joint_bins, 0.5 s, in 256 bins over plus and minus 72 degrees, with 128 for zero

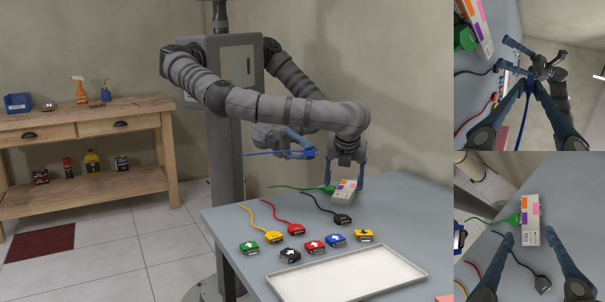R joints 75 21 -82 52 -104 103 -119, 613 -97 68, -28 42 -86, 90 43 -8, 74. L joints 49 10 -99 108 -11 -104 34, 511 -126 149, 96 -27 0, 0 1 100, 14. Camera 1143 -1040 492, -70 65 -29, 69 72 -6

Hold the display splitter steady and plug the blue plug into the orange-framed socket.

127 128 129 130 130 127 133 153 128 128 128 128 128 128 128 0
